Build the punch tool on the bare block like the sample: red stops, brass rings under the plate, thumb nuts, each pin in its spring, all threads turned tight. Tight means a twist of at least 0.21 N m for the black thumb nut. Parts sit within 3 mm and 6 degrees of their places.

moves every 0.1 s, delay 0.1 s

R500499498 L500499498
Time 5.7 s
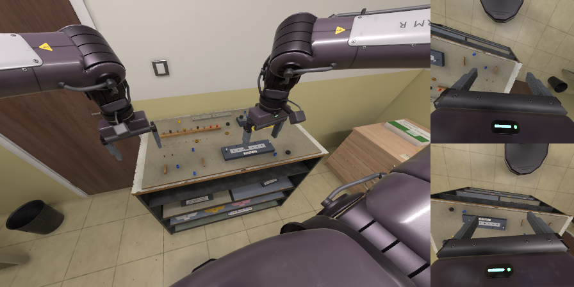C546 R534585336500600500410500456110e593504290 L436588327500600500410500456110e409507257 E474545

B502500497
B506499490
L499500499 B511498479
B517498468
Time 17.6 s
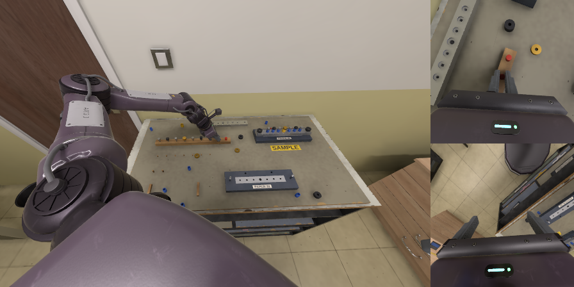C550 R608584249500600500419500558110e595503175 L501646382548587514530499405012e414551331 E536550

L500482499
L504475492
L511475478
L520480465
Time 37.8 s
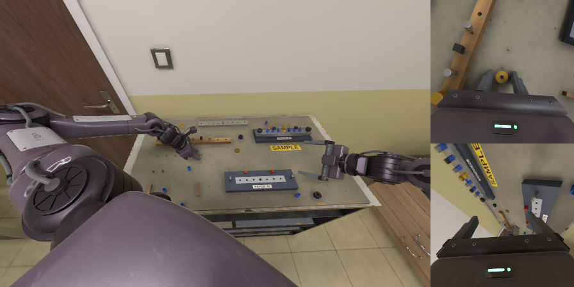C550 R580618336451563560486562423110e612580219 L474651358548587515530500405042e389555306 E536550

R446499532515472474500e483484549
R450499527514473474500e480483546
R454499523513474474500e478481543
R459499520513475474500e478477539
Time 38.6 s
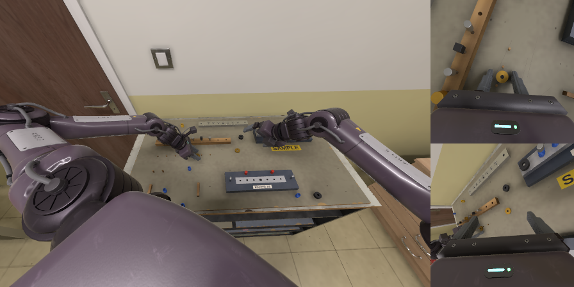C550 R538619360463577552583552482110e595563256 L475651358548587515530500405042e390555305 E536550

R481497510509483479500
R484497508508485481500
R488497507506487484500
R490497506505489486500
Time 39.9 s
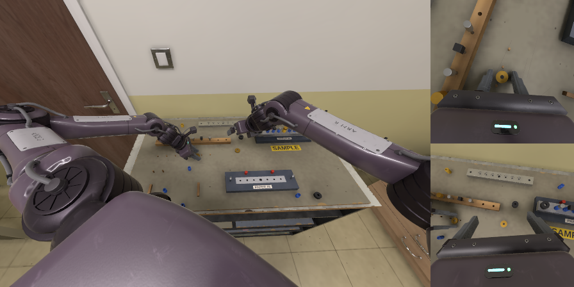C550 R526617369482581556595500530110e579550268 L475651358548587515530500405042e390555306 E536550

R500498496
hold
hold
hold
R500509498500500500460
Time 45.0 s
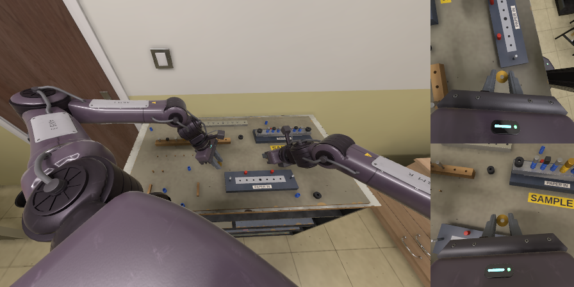C550 R557631343483581557596500530026e608555242 L504632330548587487473500404027e401552320 E536550

R543500464 L520505479500512500500e527495521
R533503472 L511507487500506499500
R521507481 L503506495500502499500
R511508489 L499504499
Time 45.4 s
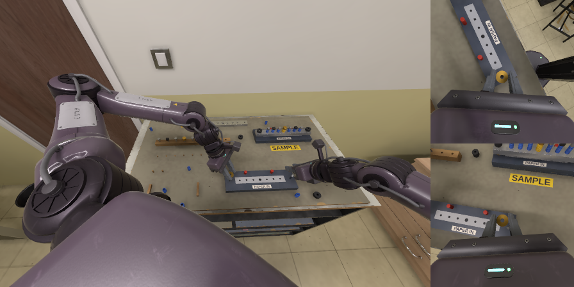C550 R576631328482581557595500530026e616553222 L513634320544587477454500411027e411549330 E536550

R504507496
R501504499
hold
L500499499
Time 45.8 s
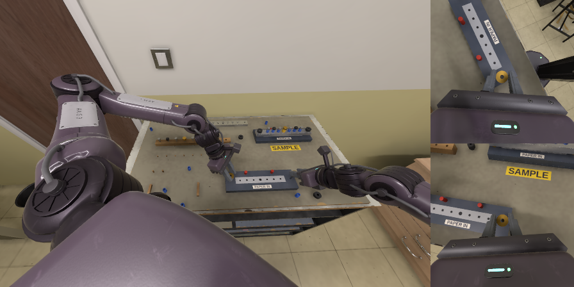C550 R579634325483581556595500530026e618554219 L514635320545586476454500411027e412550330 E536550

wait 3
R500500499
hold
R499500499
hold
hold
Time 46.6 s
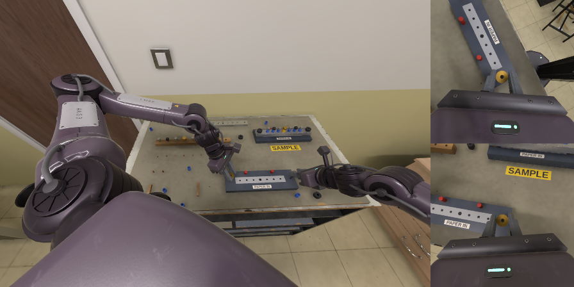C550 R579635325483581556595500530026e618554219 L514635320545586476454500411027e412550330 E536550

hold
R500502500 L500502499
R500504500 L500504499
R500505499 L499506499
R500505499 L499506499
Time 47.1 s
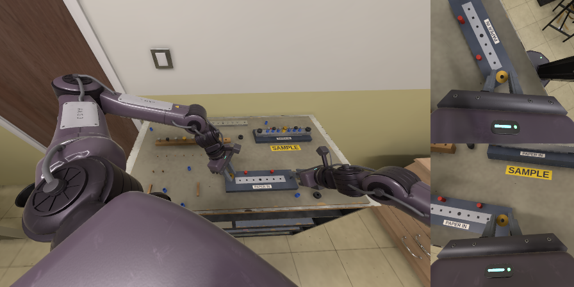C550 R579636326483581556595500530026e618555220 L514636320545586476454499411027e413550330 E536550

R500503499 L500503499
hold
hold
R500503499 L500502498
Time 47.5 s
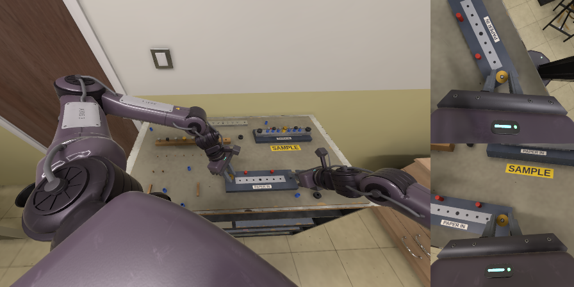C550 R579638326483581556595500530026e617555220 L514638320545586476454500411027e413551330 E536550

R499506499 L500506498
R499510499 L500511499
R500512498 L500513499
R500514498 L500512499
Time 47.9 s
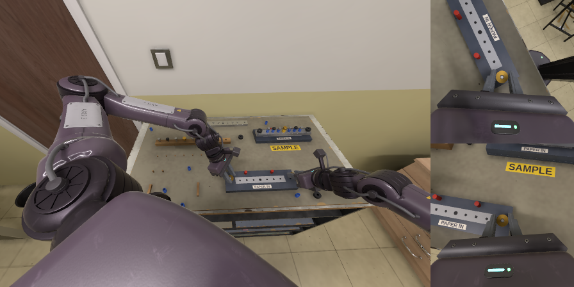C550 R579640326483581557595500530026e617557221 L514641320545586476454500411027e414551331 E536550

R500510499 L500509499
R500505499 L500505499
R500502499 L499502498
hold
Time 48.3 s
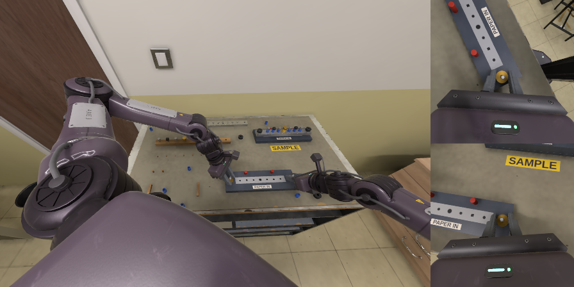C550 R579645326483581556595500530026e617559221 L514645320545586476454500411027e415553331 E536550

L500500499
L500500499
hold
R500500498500500500515 L500500499501500500522
hold
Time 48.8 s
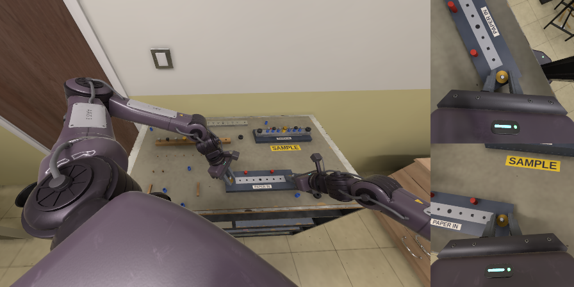C550 R579645326483581556595500530026e617559222 L514645320545586476454500411027e415553332 E536550

hold
L500500499
hold
hold
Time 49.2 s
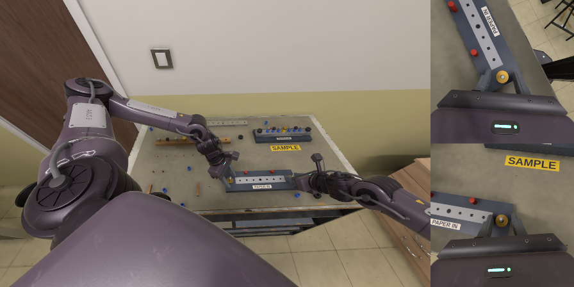C550 R579645326483581557596500530040e617559221 L514645320545586477454500411049e415553331 E536550

R499498499 L500498498
R499489499 L500487499
R501479498 L500475502
R510475492499500500500 L499473517500497500500
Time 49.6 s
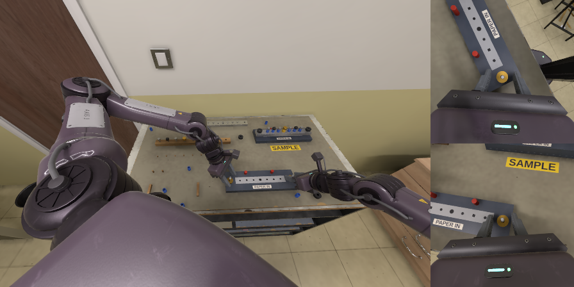C550 R579642325482581556595500530041e617558221 L514641320545586477454500411049e414552331 E536550

R520478484497500500500 L498476535500494500500
R533490476496500499500 L498485551500492500500
R540504470495499498500 L498494561500491501500e509494506
R538513471495499499500 L498499565500490501500e514494509
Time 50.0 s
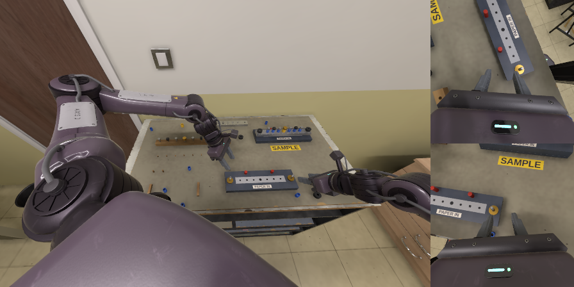C550 R591636318484584552595500530041e619554213 L513633339547586481463500407049e412550330 E536550

R530515477496500499500 L498500565500490500500
R520515484 L497502565500490500500
R511513490499500499500 L497503565501490500500
R505509494 L497504565501490500500
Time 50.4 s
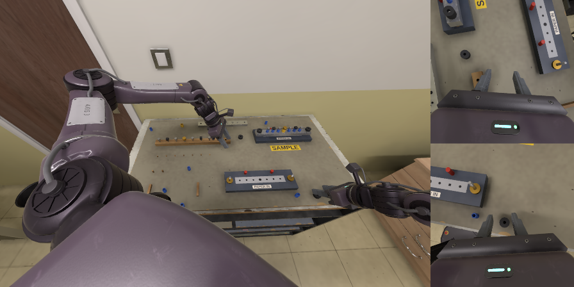C550 R602642309484586548595500530041e620554206 L512634368549587488477499403049e418548333 E536550

R502505497 L496506564501489500500
L497507564501489500500
L497509563501490500500
L497511555501491500500
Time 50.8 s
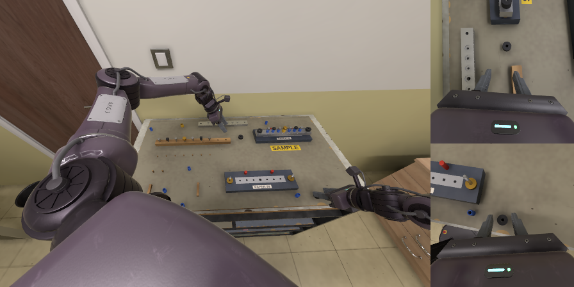C550 R603645308485586548595500530041e620555205 L511637397550586496493499400049e432550339 E536550

L498512546501492500500
L498511533501495500500
L499510520501497501500
L499507509501498501500
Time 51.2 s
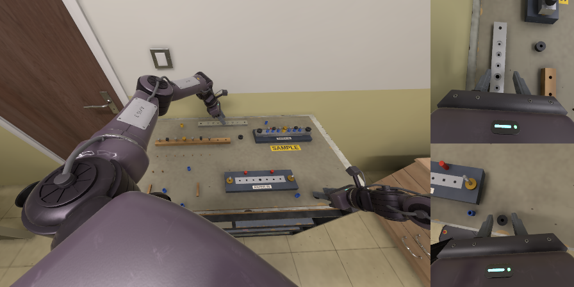C550 R603645308485586548595500530041e619555205 L509642416550586501502499400049e451556342 E536550

L499504501
L499502499
hold
hold
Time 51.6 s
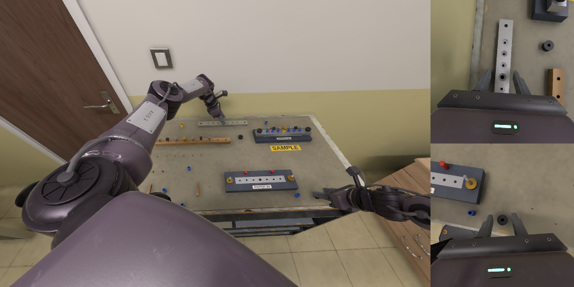C550 R603644308485586548595500530041e620555205 L510645418550587502504500400049e458560341 E536550

hold
hold
hold
L498498495
hold
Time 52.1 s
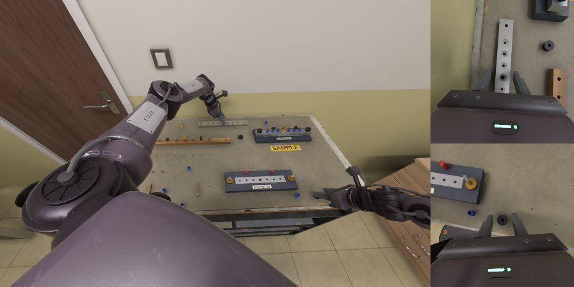C550 R603644308485586548595500530041e619555205 L509645418550587502504500400049e458560341 E536550

hold
L499499497
hold
hold
R499500499500494500500e500495509 L499504496
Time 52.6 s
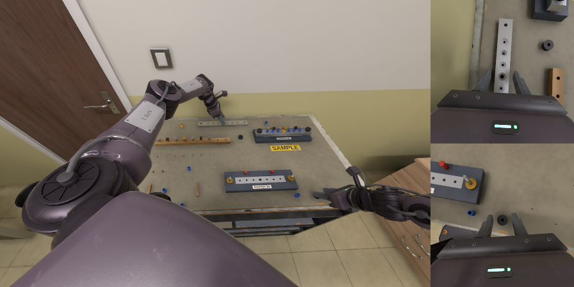C550 R603644308485586548595500530041e619555205 L509644418550587502504500400049e457559341 E536550

R498502499500488500500 L499510496500499499500
R499504499500488500500 L500511497
R499506499500490500500 L500510497
R499507499500494500500 L500506497
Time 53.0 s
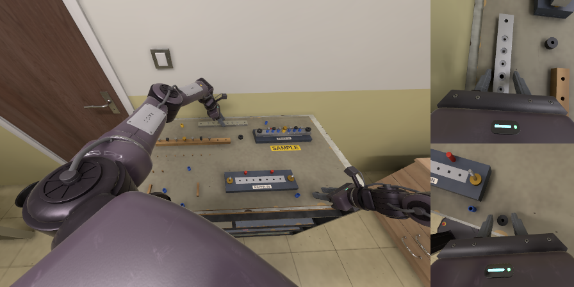C550 R603646308478586545590500544041e619553207 L509649417550586502505500400049e457562341 E536550

R499508498 L499503498
R499507498
R500506499
R500504499
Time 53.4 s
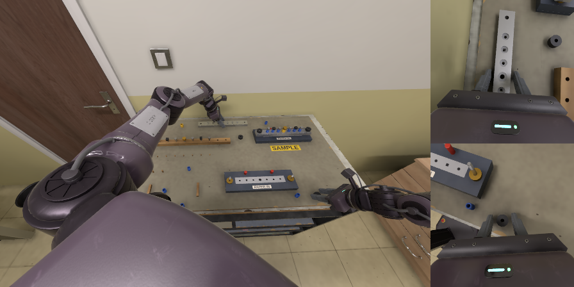C550 R602650308476586544588500548041e619555209 L509651418550586502505500400049e459564341 E536550

R500502498
hold
R500500499
hold
hold
